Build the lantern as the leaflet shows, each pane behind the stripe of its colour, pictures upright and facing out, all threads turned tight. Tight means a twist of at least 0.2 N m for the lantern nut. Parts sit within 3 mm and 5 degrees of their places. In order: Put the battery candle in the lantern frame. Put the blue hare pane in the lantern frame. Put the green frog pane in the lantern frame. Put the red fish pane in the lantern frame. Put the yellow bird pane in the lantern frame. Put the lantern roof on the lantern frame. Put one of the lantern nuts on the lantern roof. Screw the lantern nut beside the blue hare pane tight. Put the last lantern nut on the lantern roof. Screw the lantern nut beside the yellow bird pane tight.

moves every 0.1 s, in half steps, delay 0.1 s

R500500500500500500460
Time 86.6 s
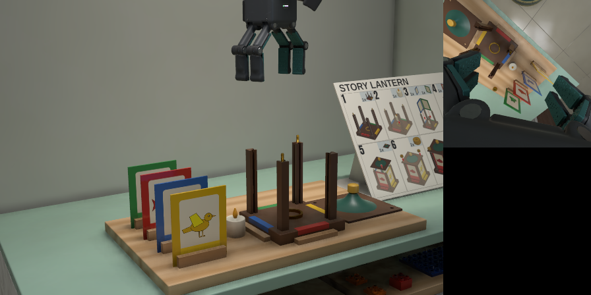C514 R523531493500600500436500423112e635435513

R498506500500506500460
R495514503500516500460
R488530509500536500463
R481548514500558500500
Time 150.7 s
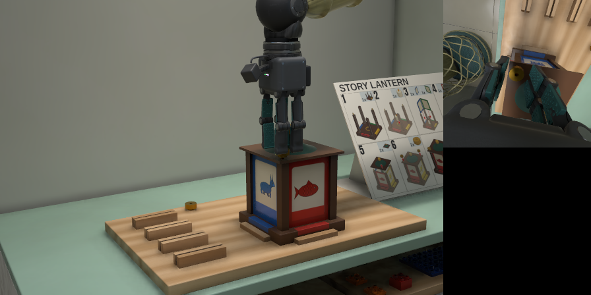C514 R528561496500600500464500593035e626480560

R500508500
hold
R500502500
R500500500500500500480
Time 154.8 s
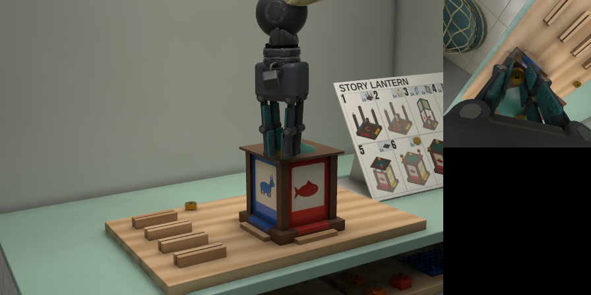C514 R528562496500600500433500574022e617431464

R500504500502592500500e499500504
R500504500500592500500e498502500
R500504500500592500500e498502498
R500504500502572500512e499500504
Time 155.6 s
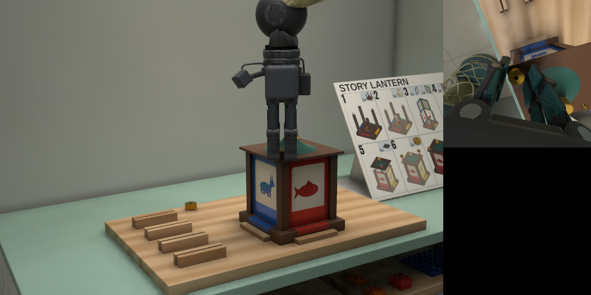C514 R528562497500600500511500599034e617431465

hold
hold
R502498500
R500496500500492500500
R500496500500456500500
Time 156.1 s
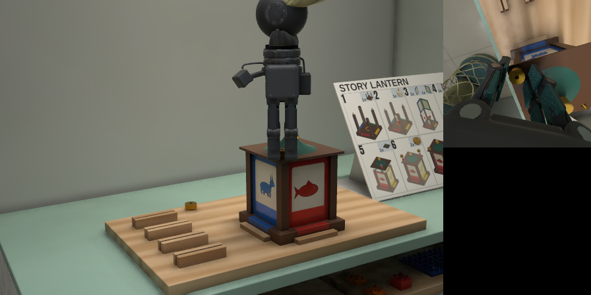C514 R528562496500600500509500600034e618431466

R500500500500414500500e521498579
R500500500500394500500
R500500500500392500500e522506606
R500498498500394500500
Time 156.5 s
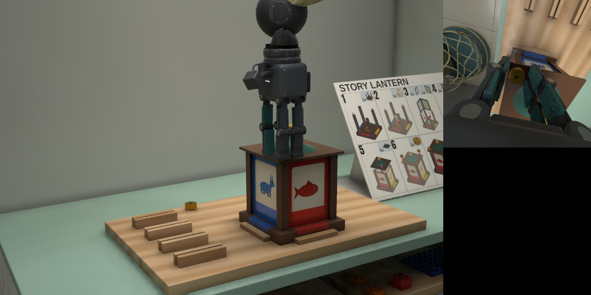C514 R528562497500600500442500581034e622431484

R498500498500392500500e519520606
R498500500500394498500
R500500500500394498500
R500500500498392500500e513536599
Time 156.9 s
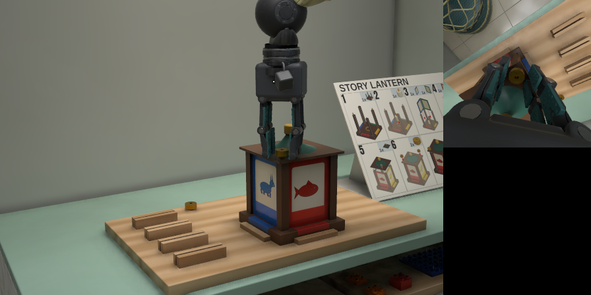C514 R527562497501600501401500514034e625436505

R500502500498392500500e511542602
R500502500500392500500
R500500498500394500500e506548585
R499498496500394500500
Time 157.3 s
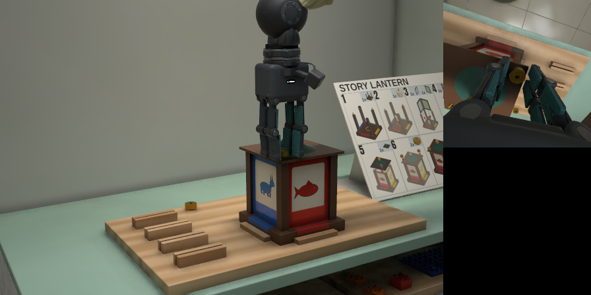C514 R527562496500600500421500438034e627445525

R500500500500392500500e503556581
R500502500500392498500
R500502498500392498500e500558566
R500500498500392500500
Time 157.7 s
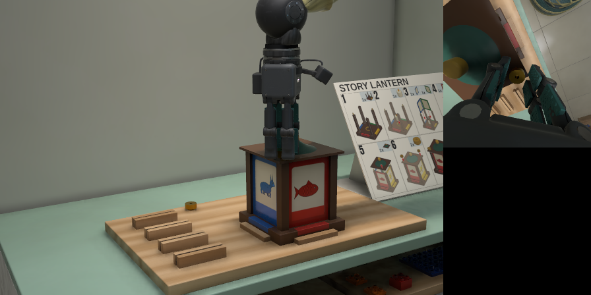C514 R527562496501600500491500400034e628457541

R500500500500392500500e500556557
R500500500500392500500
R500502498500392500500e496556548
R500502498500392500500
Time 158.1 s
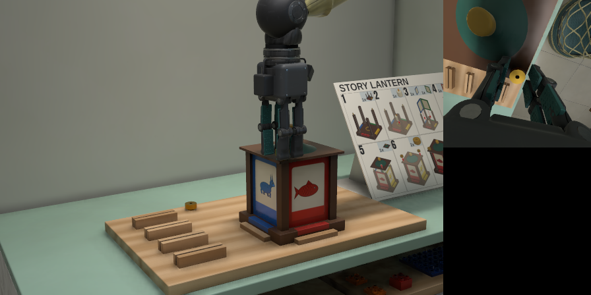C514 R527562496500600500566500425034e627469552

R502502500500392498500e494552540
R502500500500392498500
R500500498500392500500e495550532
R500500498500392500500
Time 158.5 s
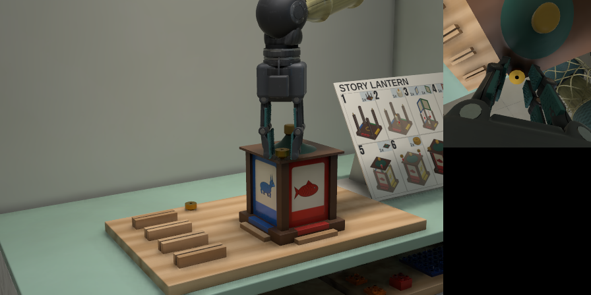C514 R528563496500600500600500496034e626479560

R500500500500392500500e494550528
R500500500500390500500
R500502500500390500500e492546522
R500500498500392500500
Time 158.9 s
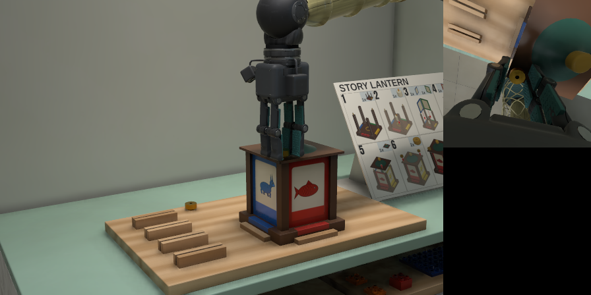C514 R528563496500600500572500570034e625489565

R500500500500394500500e492542518
R500500500500392500500e492544518
R500502500500390500500
R500500498500390500500e490538512
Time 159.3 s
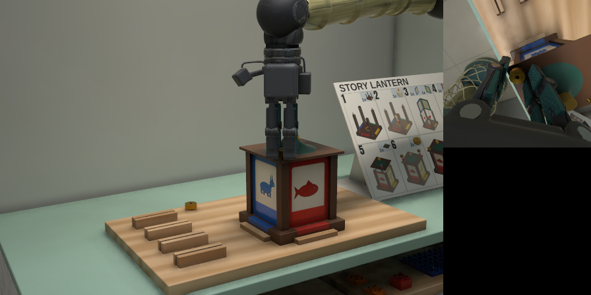C514 R528563497500600500499500600034e623498568

R500498498500400500500
R498502500500438500500e493524506
R500500500500476500500
hold
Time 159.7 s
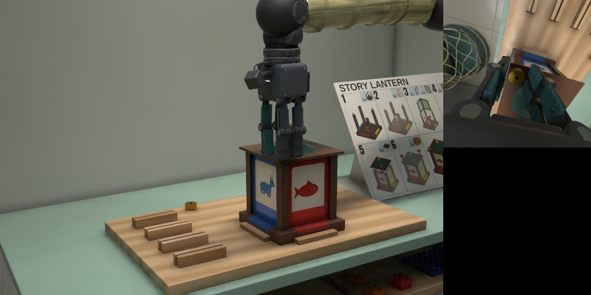C514 R528563496500600500452500588034e622503570

R500500498502502500480
hold
R500500500500500500500
hold
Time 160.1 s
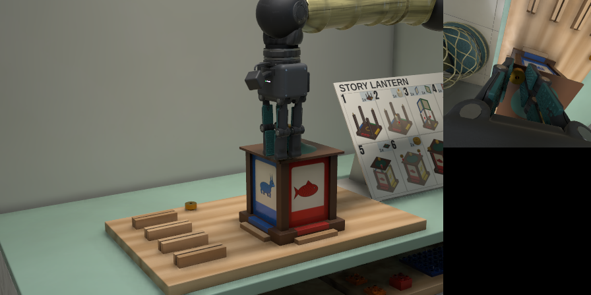C514 R528563496500600500453500588022e622502570

hold
hold
R500500498500546500500e501488496
R500500498500590500500
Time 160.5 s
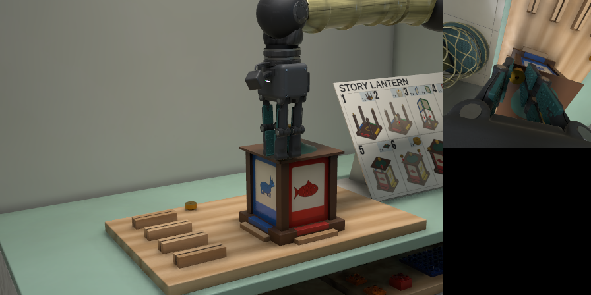C514 R528563496500600500464500593022e622501570

R500500498500608500500e506466489
R500500498500608500500
R500500498500608500500e507460484
R500500498500606500500
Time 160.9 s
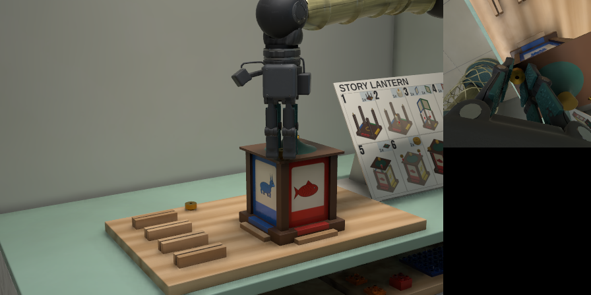C514 R528563496500600500542499591022e624493567

R500500498500608500500e507462484
R500500498500608500500
R500500498500610500500e508460480
R500500498500608500500
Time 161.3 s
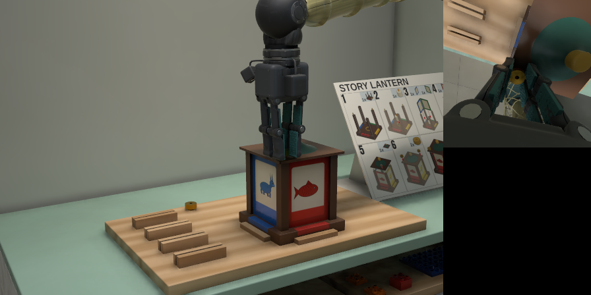C514 R528563496501600500595499532022e625484562

R500500498500608500500e507456474
R500502498500608500500
R500502498500608500500e506454470
R500502498500608500500
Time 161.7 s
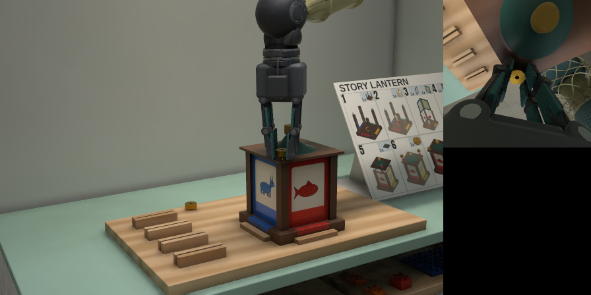C514 R528563496501600500589499454022e627474556

R500502498500608500490e504450462
R500502498500608500500e502450461
R500502498500608500500e501450455
R500502498502608500500e501448449
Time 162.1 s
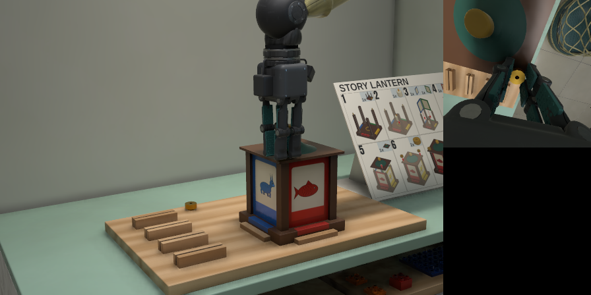C514 R528563496500600500528500404022e628463547

R500502498500608500500
R498502498500608500500e497444439
R498502498502608500500
R498502498500608500500e496448431
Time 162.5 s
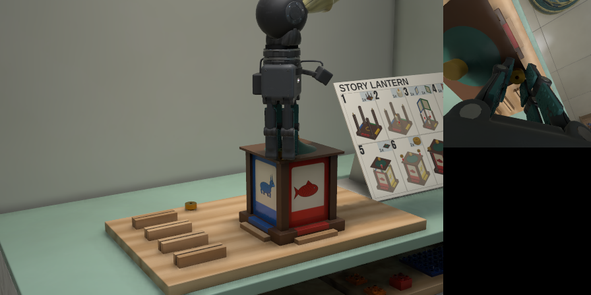C514 R528563496500600500451500413022e628451534

R500502500500608500500
R500502500502608500500e493452420
R498502500502608500500
R498502500502608500500e489458410
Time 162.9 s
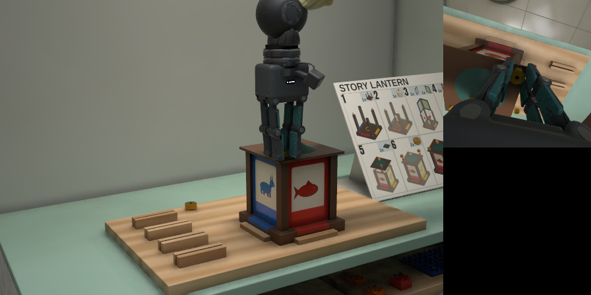C514 R528563496500600500403500476022e627441518

R500502500502608500500
R500502500502608500500
R500502500502608500500e483470399
R500502500502608500500
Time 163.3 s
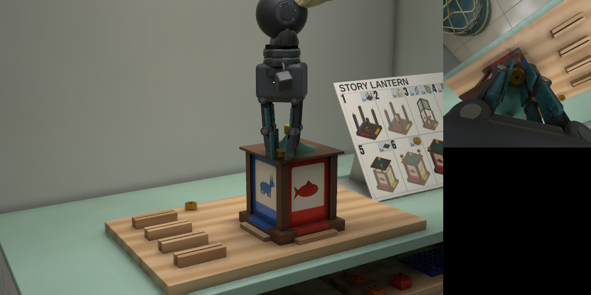C514 R528563496500600500416500554022e624434498

R500502500502608498500e478482396
R500502500502606498500
R500502500502608500500e475494393
R500502500502600500512
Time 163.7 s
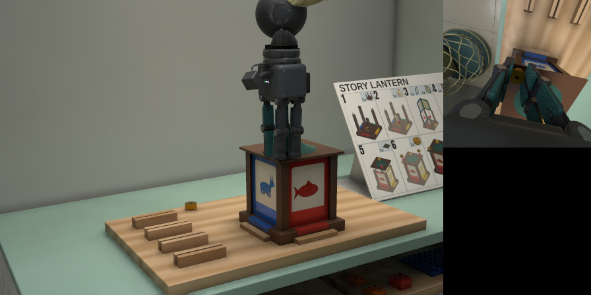C514 R527562496500600499481501598022e620431477

R500502500504562499500
R500500500504522499500
hold
hold
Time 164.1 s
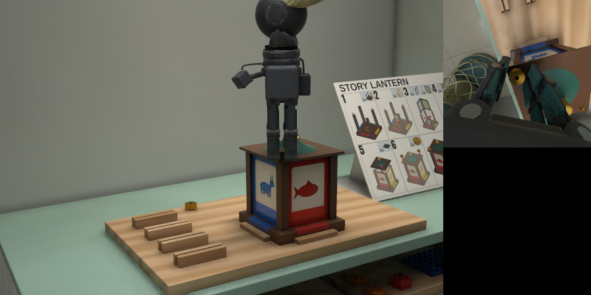C514 R527563497500600500508500600034e618431468

hold
hold
hold
R500500500500456498500e510498549
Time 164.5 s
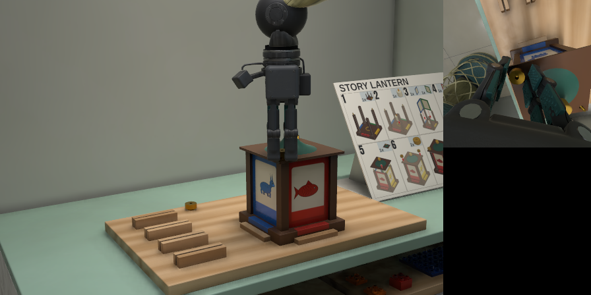C514 R527563496500600500508500600034e618431467

R500498500500410498500
R501498504498392500500
R502500500498392500500e524510605
R499498496500392500500
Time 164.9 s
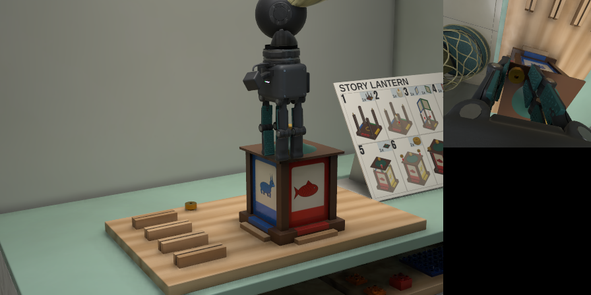C514 R528562496500600500439500580034e622432488

R498498500500394500500e518522603
R498500500500392500500
R500500500498394500500e513532599
R500500498500392498500e513540599
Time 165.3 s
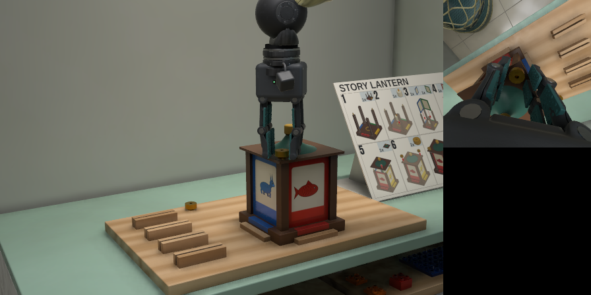C514 R527562496500600500401500512034e626437509

R500500500500392498500
R500502500500394500500
R500500498498392500500e506548585
R500500498500394500500e504554585
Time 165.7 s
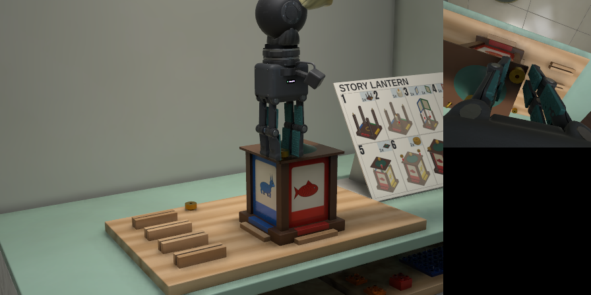C514 R527562496500600500423500436034e628447528

R500502500500394500500
R500502500500392500500e500556567
R500500498500392498500
R500500498500392498500e496556558
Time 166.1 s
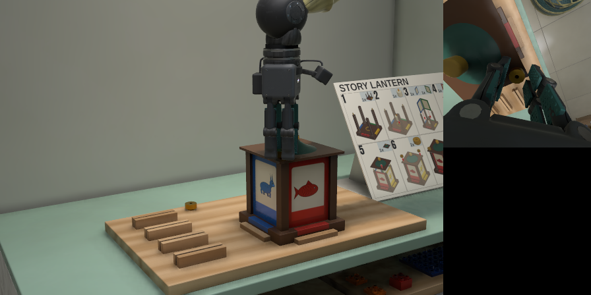C514 R527562496500600500493500400034e628458542

R500502498500394500500
R502502500500392500500e498556549
R502500500500394500500
R500500500500394500500e495554542
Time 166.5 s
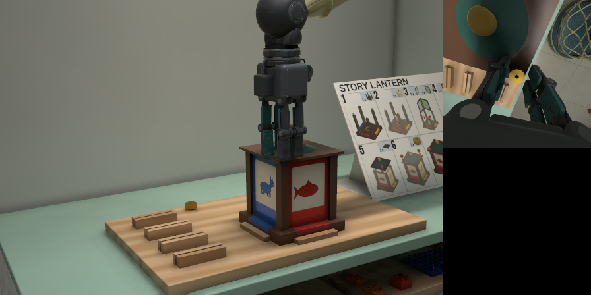C514 R528563496500600500567500425034e627470553

R500500498500392500500
R500502498500392500500e493550532
R500502500500394500500
R500500500500392500500e494550528
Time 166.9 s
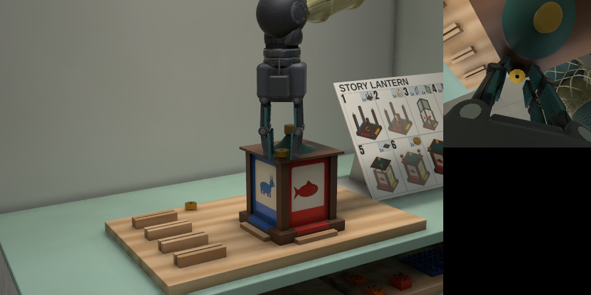C514 R528563496500600500600500496034e626480560

R500500500500392500500
R500500500500392500500e493546524
R500500500500392500500e490548522
R500502498500392500500
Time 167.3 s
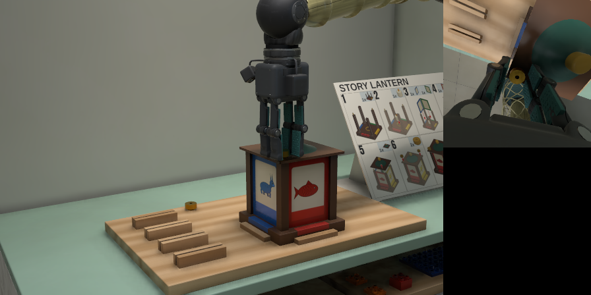C514 R528563496500600500572500570034e625490566

R500502498500392500500e491540514
R500498498502392500500
R498500500500392500500e491540514
R500500500500392500500
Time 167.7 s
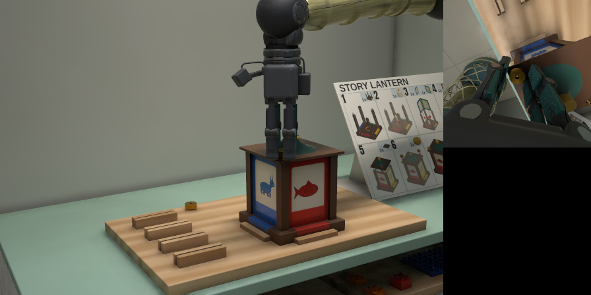C514 R528563496500600500499500600034e623498569

R500502500500400500500e492538512
R500500498500438500500
R500500498500478500500
hold
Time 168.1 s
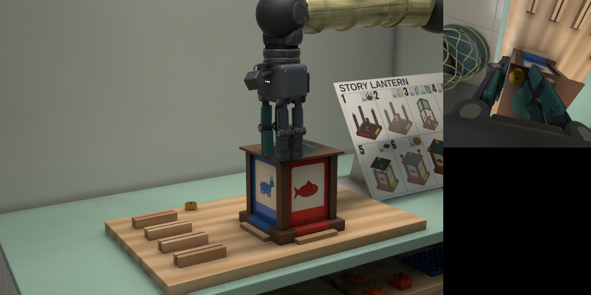C514 R527563496500600500453500588034e622503570

R500498500500500500480
R500500500
hold
hold
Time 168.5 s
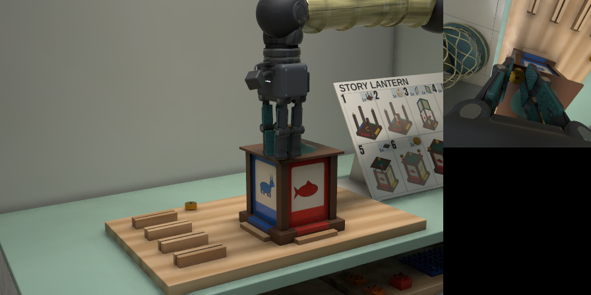C514 R528563496500600500453500588023e622503570

hold
hold
R500500500500544500500e501486494
R500500500500590500500
R500500500500606500500e506466489
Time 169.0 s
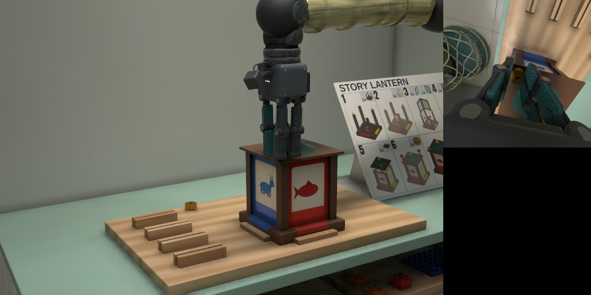C514 R528563496500600500473500596023e623500569

R500500500500608500500
R500502500500608500500e505464485
R500502500500608500500
R500502498500608498500e504460483
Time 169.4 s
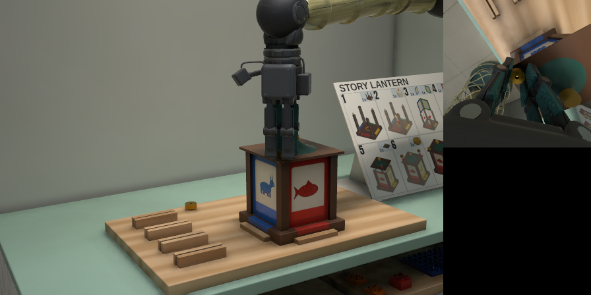C514 R528563496500600500551500586023e624492566

R500502498500608498500e502462481
R500502498500606500500
R502502498500606500500e505456476
R500502498502608500500e503458475
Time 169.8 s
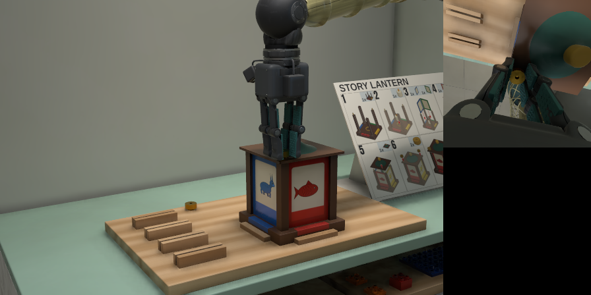C514 R528563497500600500597500524023e626483562

R500502498500608500500
R500502498500608500500e504452469
R500502498500606500500
R500502498500606500500e503452465
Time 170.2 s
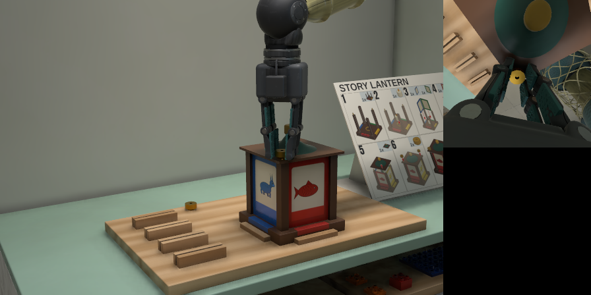C514 R528563497500600500584500446023e627473555

R500502498500606500500
R500502498500606500500e503450456
R498502498500606500500
R498502498500606500500e499448447
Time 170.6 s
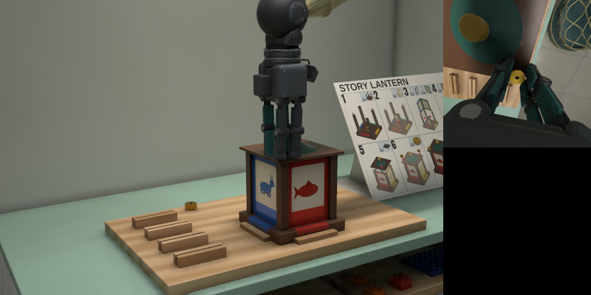C514 R528563496500600500521500402023e628462546

R498502498502608500500e498448443
R498502498502608500500
R498502498500608500500e498446431
R498502500500606500500
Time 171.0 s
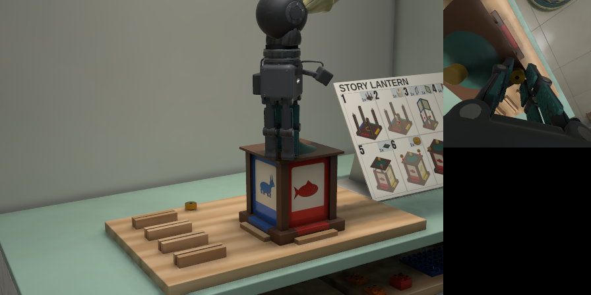C514 R528563496500600500444500417023e628451533

R498502500502608500500e494450422
R498502500502608500500
R498502500502606500500e490454412
R498502500502608500500
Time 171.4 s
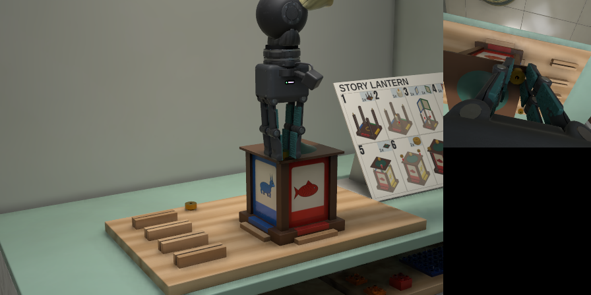C514 R528563496500600499402500482023e627441517

R498502500502608500500e485462401
R500502500502608500500
R500502500502606500500e480472398
R500502500502606498500
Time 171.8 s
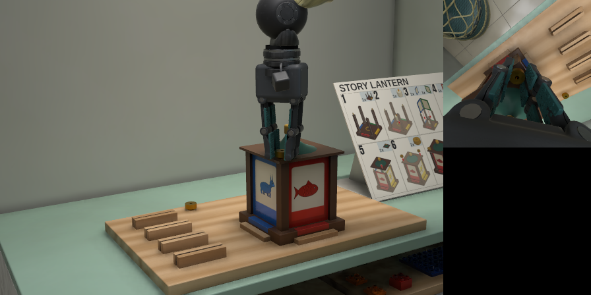C514 R528563496500600499419500559022e624433496

R500502502502606498500e478484396
R500502502502606500500e478490396
R502502502504598499511
R502500502504562499500e484500434
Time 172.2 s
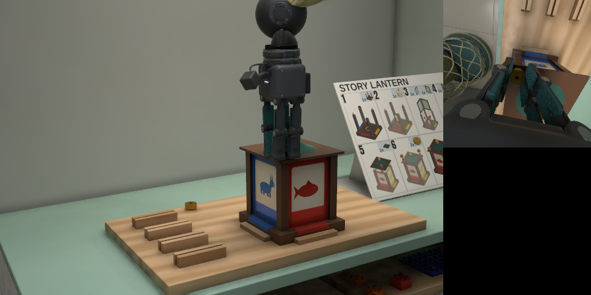C514 R527563496500600499485501599022e619431475

R500500500502524500500
hold
hold
hold
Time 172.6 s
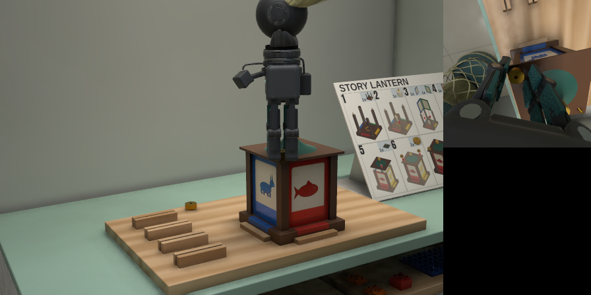C514 R528563497500600500504500600034e619431472

hold
hold
R500498500
R500496498500492500500
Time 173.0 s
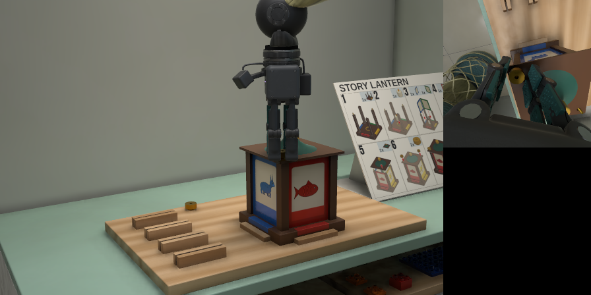C514 R528563497500600500504500600034e619431472

R500496498500456500500
R502500500500416498500
R500502502500396498500e519508600
R500500500500392500500
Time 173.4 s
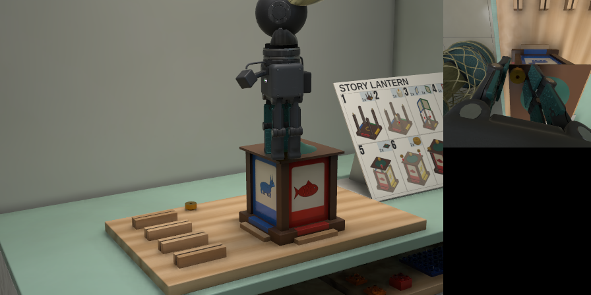C514 R528562496501600500463500593034e622432485

R500500500498392500500e521520606
R500500500498394500500
R498500500500394500500e515530601
R500500500500394500500
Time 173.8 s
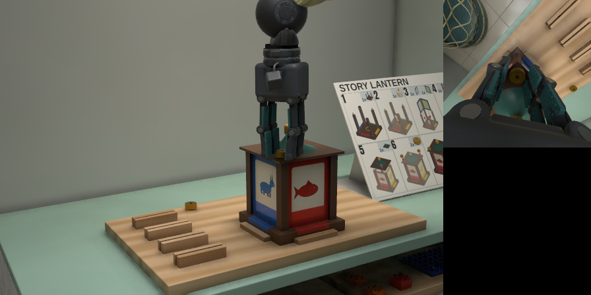C514 R528562497500600500407500537034e626436507

R500500498500392500500e510542596
R500502498500394500500
R500502500500394498500e506548585
R500500500500394498500
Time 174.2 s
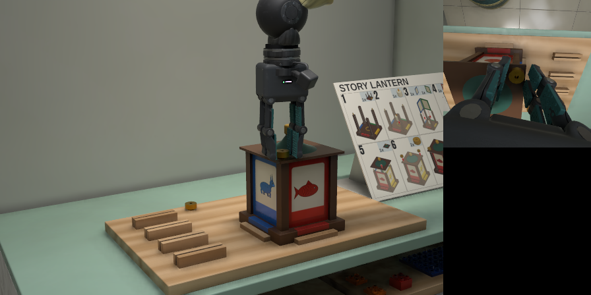C514 R528563496500600501409500459034e627446526

R500500500500394500500e504554577
R500500498500394500500
R500500498500394500500e500556566
R500500498500394498500
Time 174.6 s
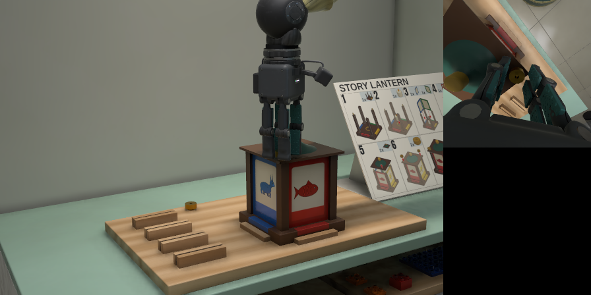C514 R528562496500600501466501406034e628457541

R500502500500394498500e498556556
R500502500498394500500
R500502498498394500500e498554547
R500500498500392500500
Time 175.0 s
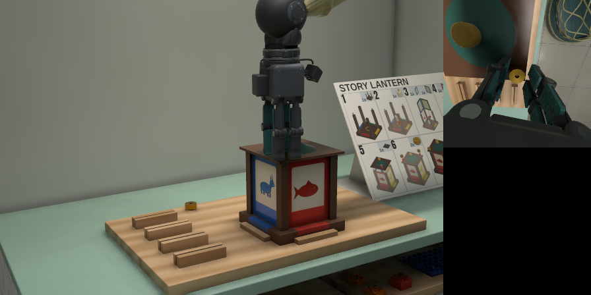C514 R528563496500600500543500410034e627469552

R500500498500392500500e494552538
R500500500500392500500
R500500500500394500500e495550532
R500500498500392500500
